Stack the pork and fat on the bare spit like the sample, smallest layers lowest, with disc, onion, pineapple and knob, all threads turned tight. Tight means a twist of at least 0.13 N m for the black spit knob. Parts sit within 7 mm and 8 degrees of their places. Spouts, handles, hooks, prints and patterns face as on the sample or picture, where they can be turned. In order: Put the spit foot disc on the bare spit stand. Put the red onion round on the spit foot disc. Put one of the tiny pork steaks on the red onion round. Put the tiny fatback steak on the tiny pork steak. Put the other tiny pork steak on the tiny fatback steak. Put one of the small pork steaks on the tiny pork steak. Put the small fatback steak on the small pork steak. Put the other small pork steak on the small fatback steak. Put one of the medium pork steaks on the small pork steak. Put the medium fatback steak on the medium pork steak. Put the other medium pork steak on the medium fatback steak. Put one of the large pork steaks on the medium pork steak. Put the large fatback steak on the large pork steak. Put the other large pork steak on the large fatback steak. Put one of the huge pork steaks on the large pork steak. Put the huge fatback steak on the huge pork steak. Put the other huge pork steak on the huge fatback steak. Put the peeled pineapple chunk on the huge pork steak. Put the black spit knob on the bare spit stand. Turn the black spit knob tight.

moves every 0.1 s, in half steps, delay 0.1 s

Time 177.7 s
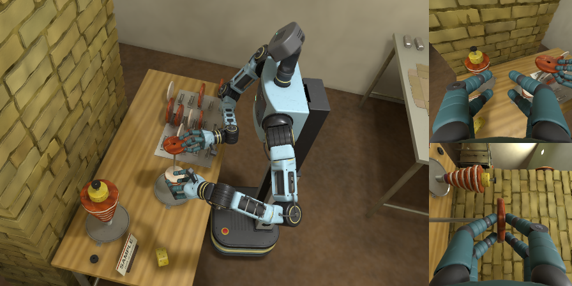C551 R498793478406497467504400498007t519489631i519513631m481512630r481488630e551806572 L494771417427548549556500583026t519521631i519479631m481479631r481521631e597786400

R505502503499500502500
R508506503
R508512503498500503500
R506520502
R503532502
R502546501500500500500
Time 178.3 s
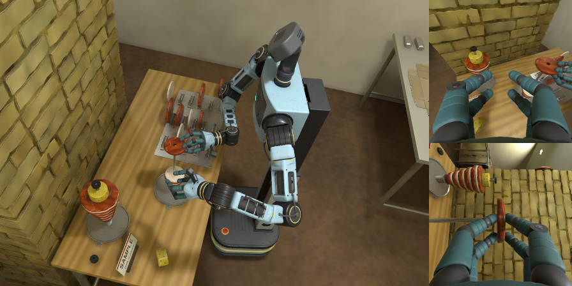C551 R499796478406495467505400499007t519489631i519513631m481512630r481488630e553807572 L494771417427548549556500583026t519521631i519479631m481479631r481521631e597786400

R503564502
R503582502e510508500
R503602502e512508496
R503616502501500498500e514508490
R503622502504500491500e519508487
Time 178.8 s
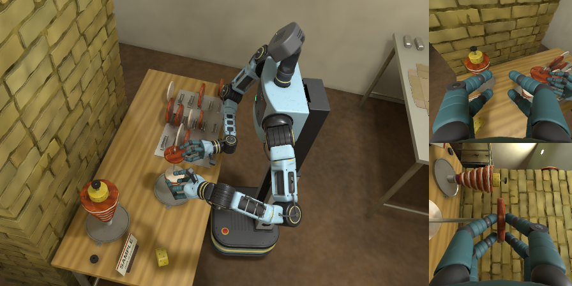C551 R499815478406495467505400499007t519489631i519513631m481512630r481488630e555809572 L494771417427548549556500583026t519521631i519479631m481479631r481521631e597786399

R502618504506500482500e518508486
R502604504510500473500
R500586503510500468500
R502562501510500473500
R502540501506500477500t500507497i500487494m500488494r500511495
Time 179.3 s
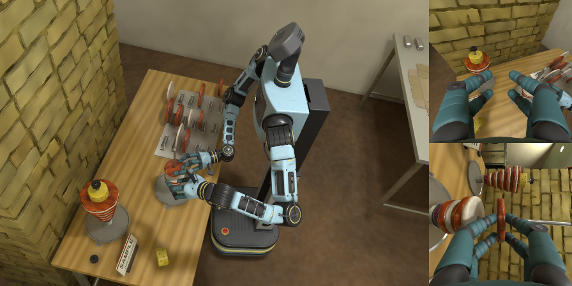C551 R499836478406512468490401493007t519489631i519513631m481512630r481488630e558810570 L494771417427548549556500583026t519521631i519479631m481479631r481521631e597786399

R503520502t500502499i500495498m500496498r500504498
Rt500499500i500501500m500501500r500499500
Rt500497500i500503500m500503500r500497500
Rt500495500i500505500m500505500r500495500
Rt500493500i500505500m500505500r500494500
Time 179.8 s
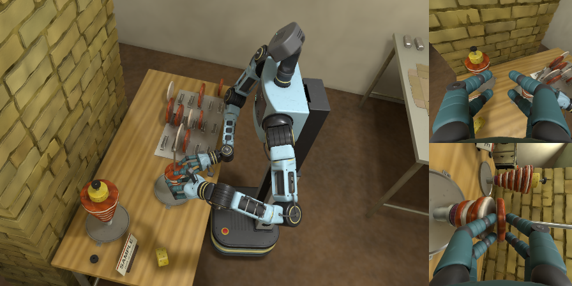C551 R499840478407520468482402491012t519487631i519515631m481515631r481486631e560811569 L494771417427548549556500583026t519521631i519479631m481479631r481521631e597786399

Rt500494500i500502500m500503501
Rt500494500m500501500r500495501
hold
Rr500496501
Rt500496501r500496501
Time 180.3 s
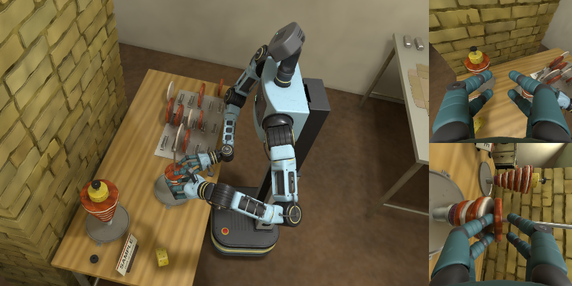C551 R499840478407519468482402491020t519482630i519518631m481518631r481482631e559810569 L494771417427548549556500583026t519521631i519479631m481479631r481521631e597786399

Rt500500501i500495498m500496499r500503499
Rt500505499i500489496m500490497r500510497
Rt500509497i500484494m500485495r500516495
Rt500506497i500489496m500490496r500511496
Rt500504499i500495499m500495499r500507498
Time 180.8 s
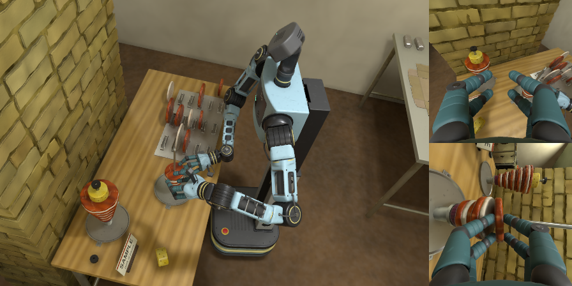C551 R499840478407520468482402491009t519485630i519510629m481511629r481486629e559811569 L493771417427548549556500583026t519521631i519479631m481479631r481521631e597786399

R502496501t500502500i500498500m500498500r500504499
Rt500501501i500500501m500500501r500502500
Rt500500501i500501500r500501500
Rt500499500i500501500m500501500r500501500
Ri500501500r500500499
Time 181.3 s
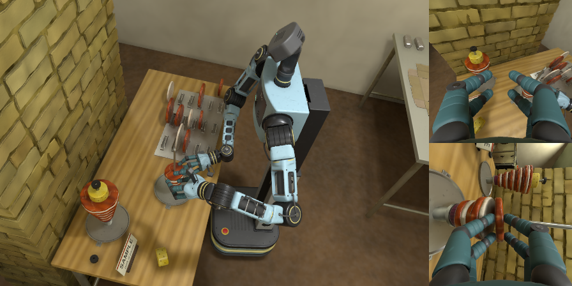C551 R499840478407519468482402491011t519485631i519512630m481512630r481485630e559810569 L494771417427548549556500583026t519521631i519479631m481479631r481521631e597786399

Rm500501500r500499500
Rt500499500i500501500m500502500
R506498502i500501501
R514496505
R526494511
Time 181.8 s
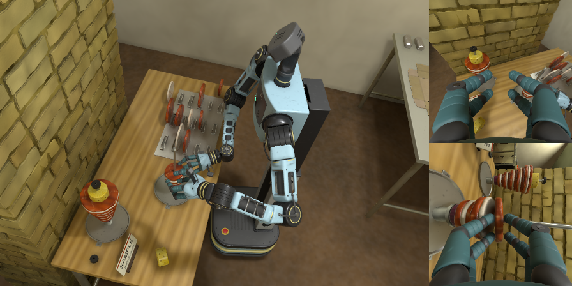C551 R499840478407519468482402491014t519483630i519513630m481514630r481483631e559810569 L494771417427548549556500583026t519521631i519479631m481479631r481521631e597786399

R544490517
R555486529501500496500i500501500
R557484540501500488500t500499501i500502500m500502501r500499500
R550486555501502478500i500504500m500503501e516504558
R543490567501504471500t500499500i500504500m500504500e513500565
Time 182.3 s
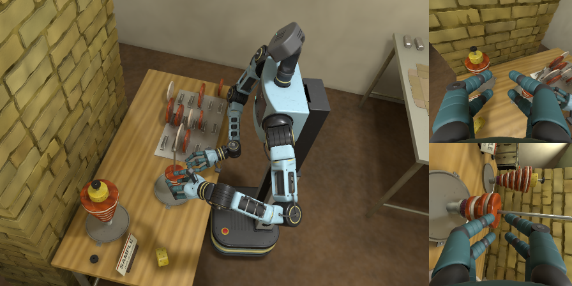C551 R508838483408524468478403491016t519483631i519515631m481515631r481483631e563812575 L494771417427548549556500583026t519521631i519479631m481479631r481521631e597786399

R535492579501506464500t500499500m500503500r500499500
R530494590500506458500
R527496600501508457500
R523498609501508454500e514476588
R518500616504510453500e510468590
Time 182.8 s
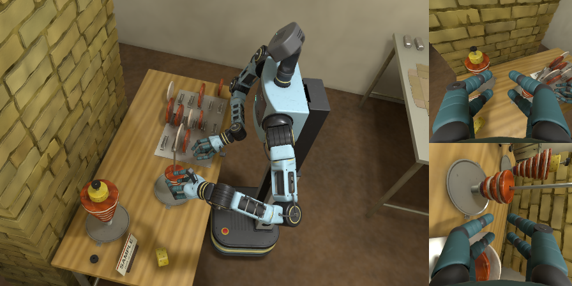C551 R516837501418549471451413491020t519482631i519518631m481519631r481482631e567811591 L494771417427548549556500583026t519521631i519479631m481479631r481521631e597786399

R513502620504510453500e506460592
R511506623504512453500e506452592
R509508626506512453500
R506508629506514453500
R506508629506514453500
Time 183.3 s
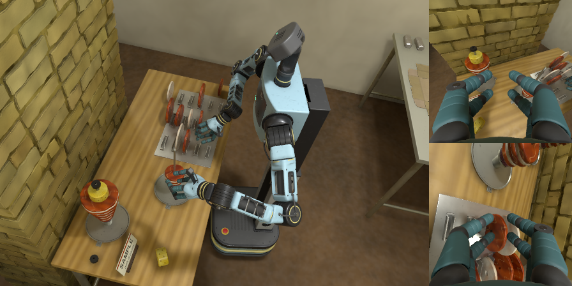C551 R519839530440578479422438494021t519481631i519518631m481519631r481482631e569799616 L494771417427548549556500583026t519521631i519479631m481479631r481521631e597786399

R505508628508514454500
R504510626508514454500
R500510620510516455500
R500510615510516455500
R499510609510516458500
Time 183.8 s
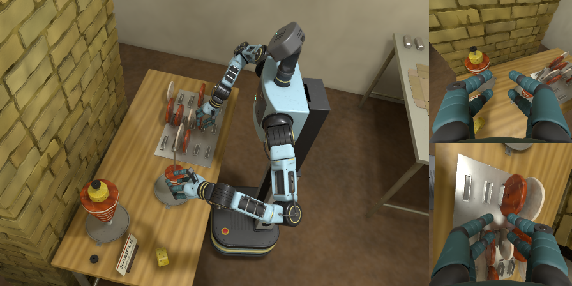C551 R520841553465593488407464500021t519481631i519518631m481519631r481482631e571786629 L494771418427548549556500583026t519521631i519479631m481479631r481521631e597786399

R499510602511514461500
R497508591511514464500
R498508579510512468500
R498506565509510474500
R500506552508508479500e492486504
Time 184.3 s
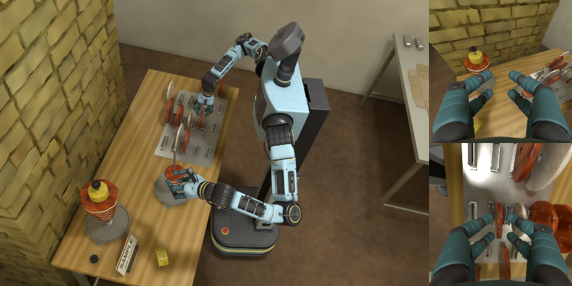C551 R520844574491600497401491508021t519481631i519518631m481519631r481482631e571776635 L494771418427548549556500583026t519521631i519479631m481479631r481521631e597786399

R502504536506506485500
R501502520
hold
hold
hold
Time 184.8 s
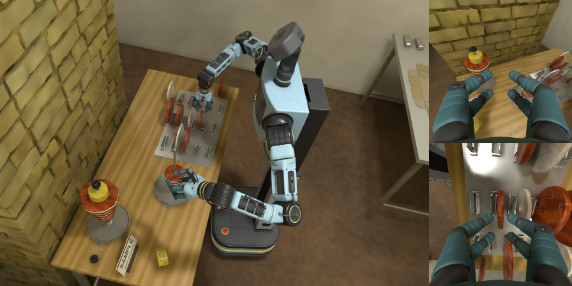C551 R520844580499600501401499511021t519481631i519518631m481519631r481482631e570774635 L494771418427548549556500583026t519521631i519479631m481479631r481521631e597786399

hold
hold
R500500500
R501502498
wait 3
R502504501
R503512500499500502500
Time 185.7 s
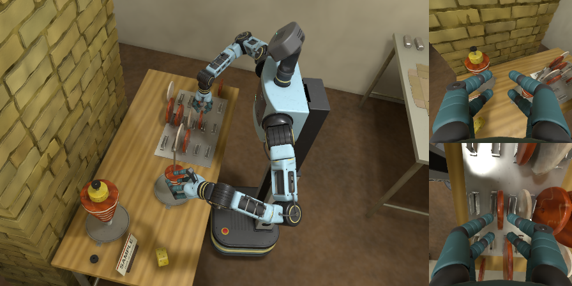C551 R520845579499600501401499511021t519481631i519518631m481519631r481482631e570775635 L494771418427548549556500583026t519521631i519479631m481479631r481521631e597786399

R503524500
R503536500
R503544500500500503500
R503546500
R502536501
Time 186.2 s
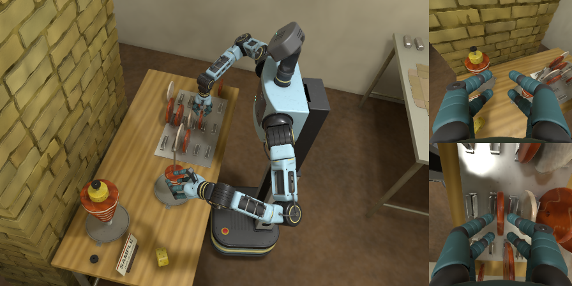C551 R520852579498600500401498511021t519481631i519518631m481519631r481482631e570777634 L494771418427548549556500583026t519521631i519479631m481479631r481521631e597786399

R502524501
R503512500
hold
R502502501
Rt500505500i500496500m500496500r500504500
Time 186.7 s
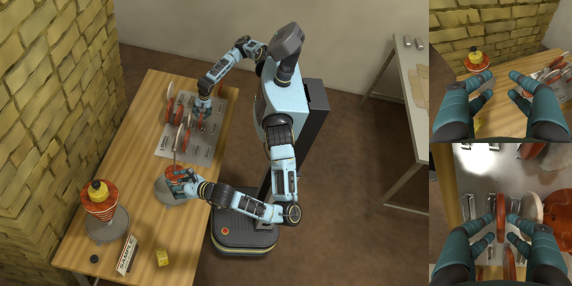C551 R520856579498600500401498511021t519481631i519518631m481519631r481482631e571779633 L494771418427548549556500583026t519521631i519479631m481479631r481521631e597786399

hold
Rt500505500i500496500m500496500r500504500
Rt500505500i500496500m500496500r500504500
Rt500505500i500496500m500496500r500504500
Rt500501500i500501500m500496500r500504500
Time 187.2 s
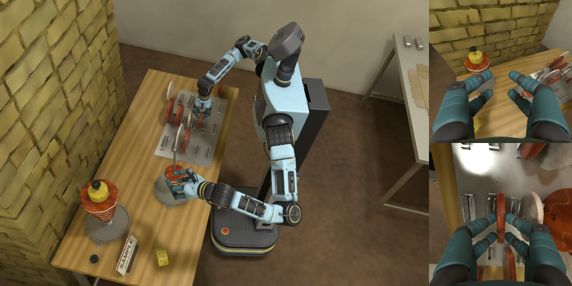C551 R520856579498600500401498511010t519488631i519514631m481514631r481486631e571779633 L494771418427548549556500583026t519521631i519479631m481479631r481521631e597786399

Rt500503499i500496499m500497499r500503499
Rt500508496i500488495m500490495r500510495
Rt500513494i500480491m500483492r500517492
Rt500513494i500480490m500482491r500518491
Ri500481491r500517492
R503492500m500483492
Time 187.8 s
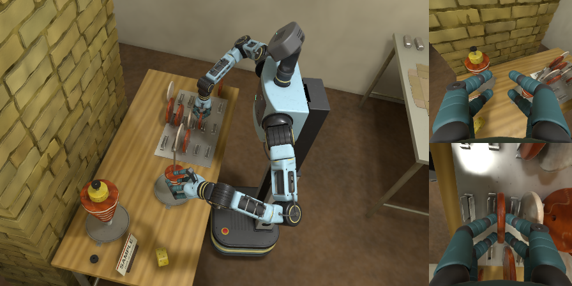C551 R520856579498600500401498511007t519490631i519513630m481512630r481489630e571779633 L494771418427548549556500583026t519521631i519479631m481479631r481521631e597786399

R503484500
R502470501
R502456501
R502440501
R500430500
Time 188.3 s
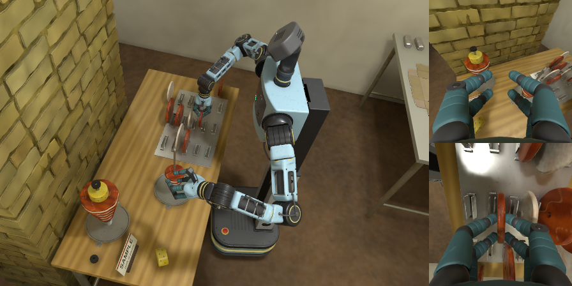C551 R520851579498600500401498511007t519490631i519513631m481512630r481489630e571777634 L494771418427548549556500583026t519521631i519479631m481479631r481521631e597786399

R500434500
R503444500
R503466500
hold
R502494501
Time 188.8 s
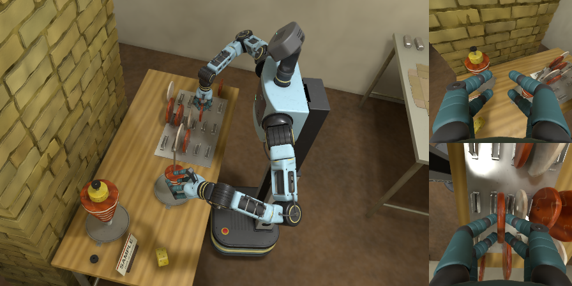C551 R520839579498600500401498511007t519490631i519513631m481512630r481489630e571772636 L494771418427548549556500583026t519521631i519479631m481479631r481521631e597786399

hold
hold
R495488489498500503500
R490478476497498508500
R483462458496496512500
R478452448496494517500
